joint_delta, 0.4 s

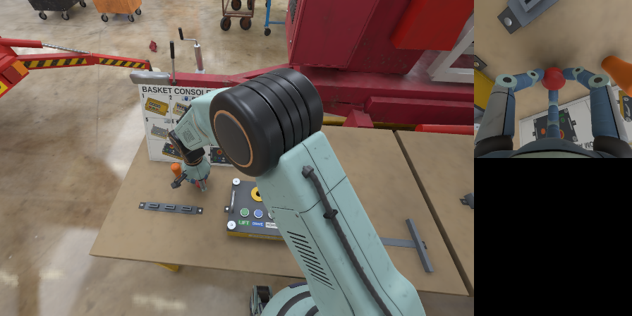R joints -44 44 93 -6 39 19, 385 386 36, 0 0 -100, 87 50 0, 33, tips 0 -24 146, 22 13 146, -20 12 146. Torso joints 310. Base. Camera 41 217 701, 57 5 -82, 10 -100 0

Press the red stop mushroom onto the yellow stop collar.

R514420551507531440485t500517493i481489491m520487489 B500500500
